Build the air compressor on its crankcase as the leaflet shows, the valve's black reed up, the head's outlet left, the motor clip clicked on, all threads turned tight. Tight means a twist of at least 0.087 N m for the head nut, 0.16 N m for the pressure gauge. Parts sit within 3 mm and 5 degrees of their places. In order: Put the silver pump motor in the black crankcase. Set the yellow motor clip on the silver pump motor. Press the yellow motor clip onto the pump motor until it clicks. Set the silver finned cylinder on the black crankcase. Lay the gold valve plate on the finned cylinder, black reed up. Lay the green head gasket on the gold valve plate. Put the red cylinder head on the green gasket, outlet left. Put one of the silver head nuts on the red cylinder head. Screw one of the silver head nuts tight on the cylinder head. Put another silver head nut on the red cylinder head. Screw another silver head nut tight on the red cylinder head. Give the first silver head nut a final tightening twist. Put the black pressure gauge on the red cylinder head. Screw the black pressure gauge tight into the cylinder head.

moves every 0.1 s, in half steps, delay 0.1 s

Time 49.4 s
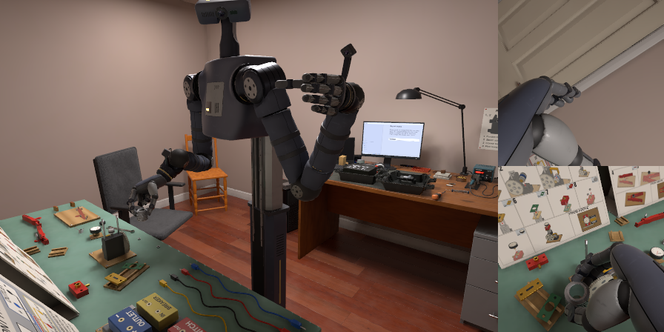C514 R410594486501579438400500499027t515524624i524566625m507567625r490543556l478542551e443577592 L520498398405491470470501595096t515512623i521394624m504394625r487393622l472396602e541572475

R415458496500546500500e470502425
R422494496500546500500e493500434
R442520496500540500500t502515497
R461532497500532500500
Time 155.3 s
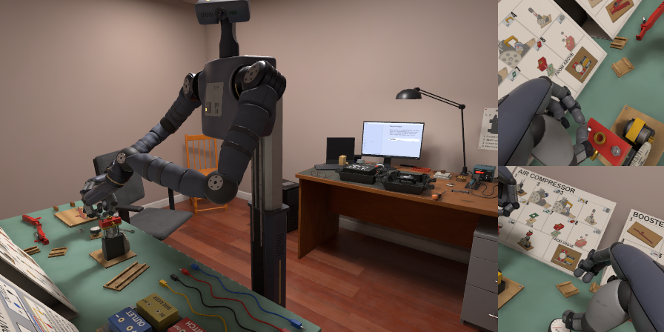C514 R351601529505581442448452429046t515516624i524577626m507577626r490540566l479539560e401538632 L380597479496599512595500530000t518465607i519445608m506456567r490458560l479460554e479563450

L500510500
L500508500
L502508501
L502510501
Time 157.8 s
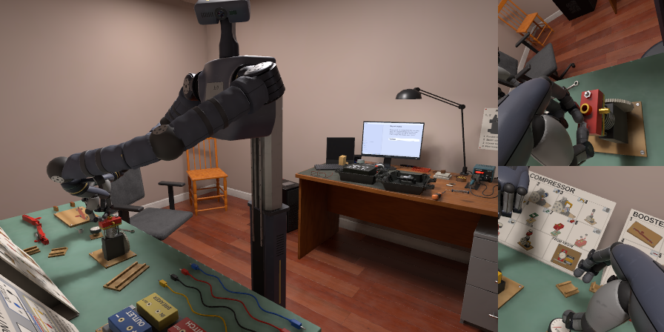C514 R351601530505581442448452429046t515516624i524577626m507577626r490540566l479539560e401538632 L380599481499600501475500403002t518466606i519444608m507455563r490457556l478459551e445533451

L500500497500412500500t500501500i499495500m500501503r500501502l500500501e575532418
L501500496502400501500m500501506r500502504l501501504
L502498497502402501500m500502507r500501503l500501503
L501498498502406501500t499499500m500500506r500501507l501501505e569530458
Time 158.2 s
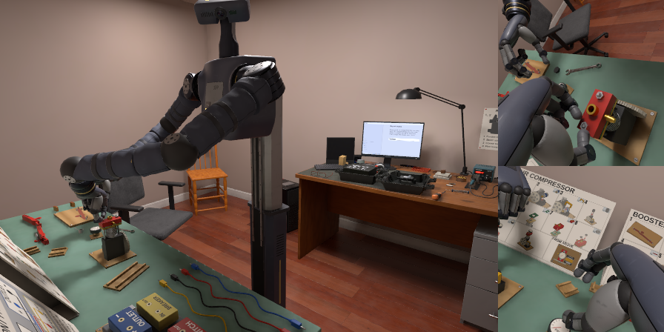C514 R351601529505581442448452429046t515516624i524577626m507577626r490540566l479539560e401538632 L379600480500600499527499404007t518469606i518438608m507456567r490458558l478459553e458538438

L500500500502408501500m500500505r500501505l501501504e567554489
L500500500499408502500m500500502r500501505l501501504e558564512
L500500497499406502500m500500502l500500502
L501498496499406502500l500500501
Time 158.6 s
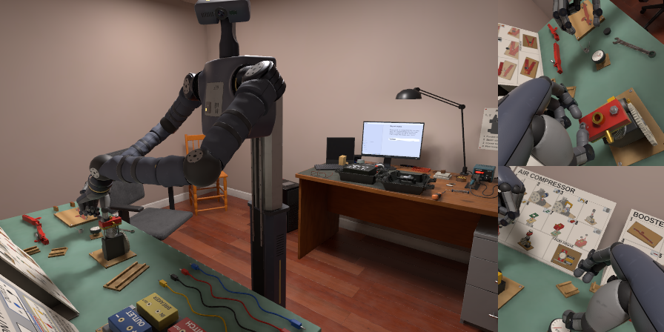C514 R351601529505581442448452429046t515516624i524577626m507577626r490540566l479539560e401538632 L380600480501600500582499443006t517468606i518437608m507456573r490460565l479461558e471547434

L502500497500402500500t500496500i500505500l500500501
L501504498500392500500
L501504498497406500500i501505500
L500502500497450500500t501502500i501505500
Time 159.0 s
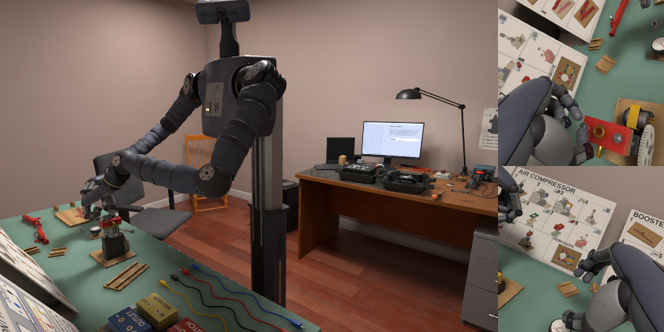C514 R351601529505581442448453429046t515516624i524577626m507577626r490540566l479539560e401538632 L380600479501600501599499513003t517466607i518441608m507456574r490460566l478461560e475558444

L498502499497488500500i501505500
L500502497498502499500i501505500
L501502498498506499500t500499500i500501499
L500502500498506499500t500496498i500502497m500500498r500499498l501500498
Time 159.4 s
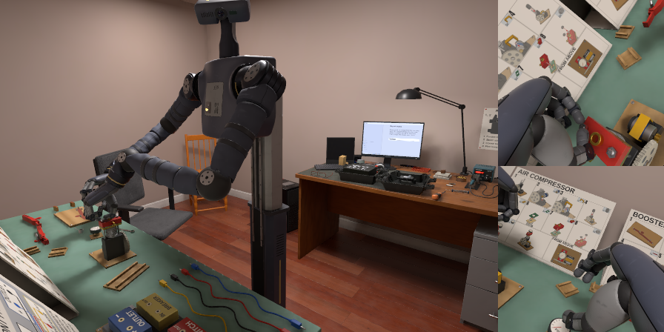C514 R351601530505581442448452429046t515516624i524577626m507577626r490540566l479539560e401538632 L380600479500600500594500533001t518468606i519446608m507456574r490460566l478461560e475561449

L502502501498524499500i500501498m500500497r500500497
L499502502500566500500i500503498m500500497r500500497l501500497
L496502502501596498500t500497498i501504498m500500497r500500497
L497502500501602498500i501505497m500500497r500500497l500500497
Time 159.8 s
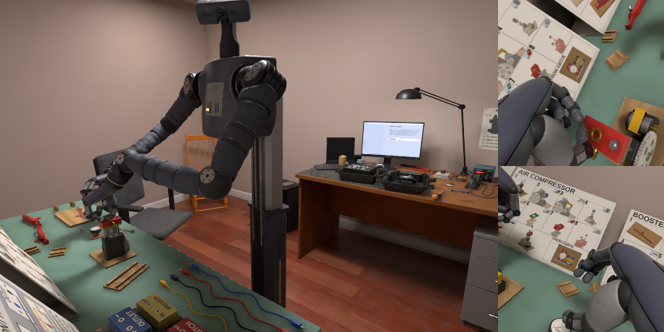C514 R351601530505581442448452429046t515516624i524577626m507577626r490540566l479539560e401538632 L380600479500600499600500509000t517466606i519445608m507456572r490460564l479461557e476558444

L499502502500596500500t500496498i501506497m500500497r500500497
L498502503502592501500t500495498m500500497r500500497l500499498
L499502502503592500500t500495497i501507497m500500497r500499497l501499498e456454489
L499502502503592500500m500500497l500499498
